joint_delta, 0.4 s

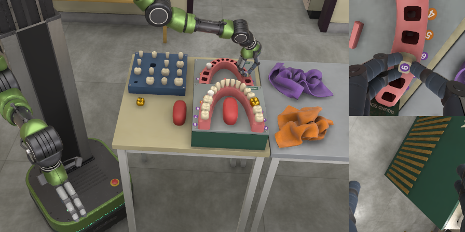R joints 0 15 88 0 -112 0, 616 -222 162, 53 0 -85, 85 0 53, 126, tips 0 -75 146, 12 74 147, -12 74 147. L joints 56 30 48 -15 -41 -155, 409 738 61, 1 -2 -100, 30 95 -1, 8, tips 0 12 144, 12 -14 146, -12 -14 146. Torso joints 768. Base. Camera 1276 -369 1153, -55 44 -71, 62 79 1

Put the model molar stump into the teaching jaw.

R499501501500498501500 L501494514505490495498t500501499i500500501m500499500 B500500500
